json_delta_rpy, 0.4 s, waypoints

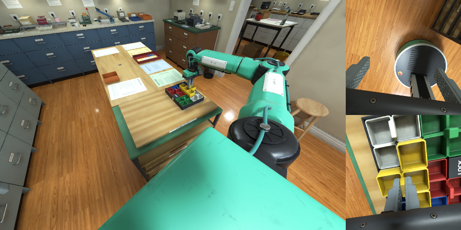R 533 -610 98, 0 0 -100, 19 98 1, 7. L 419 263 253, 0 0 -100, 0 -100 0, 110. Camera 111 -55 567, 48 -45 -75, -68 -73 0

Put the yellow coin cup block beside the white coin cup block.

{"right": {"position": {"x": 0.4, "y": -0.7, "z": -11.1}, "grip": 0.00}, "left": {"position": {"x": -0.1, "y": 0.1, "z": 0.0}, "rotation": {"roll": -0.1, "pitch": 0.0, "yaw": 0.0}}}
